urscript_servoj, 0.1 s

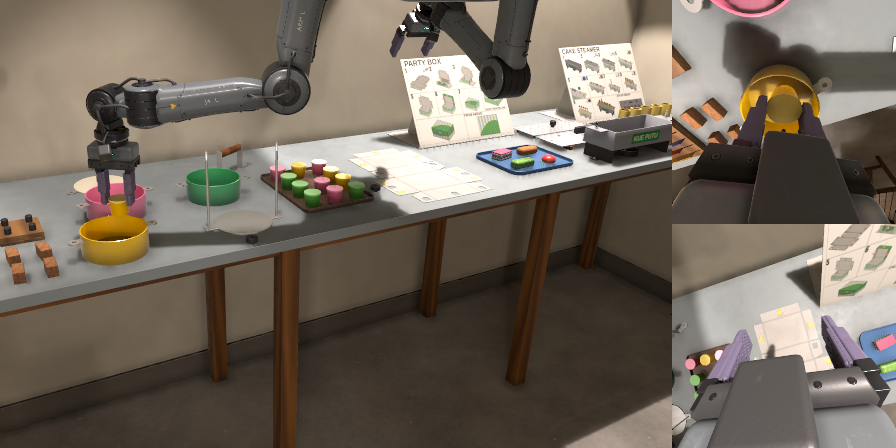R joints -4 1 -1 125 4 -86 -3, 491 -246 1138, 56 0 -83, 0 -100 0, 94. L joints 0 3 74 85 -21 -88 -81, 175 631 907, 0 0 -100, -46 -89 0, 43. Torso joints 651. Base. Camera -1246 771 1469, 83 -39 -41, -40 -91 4
servoj([-0.0717, 0.0102, -0.0216, 2.1774, 0.0747, -1.5078, -0.0524]) # right
rq_move(0) # right
servoj([0.0085, 0.0606, 1.2936, 1.4817, -0.3583, -1.5420, -1.4187]) # left
rq_move(138) # left
set_torso([0.651])
set_base([0.000, 0.000, 0.0000])

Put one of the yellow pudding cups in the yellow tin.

servoj([0.0011, 0.0664, 1.2873, 1.4528, -0.3553, -1.5151, -1.4153]) # left
rq_move(148) # left
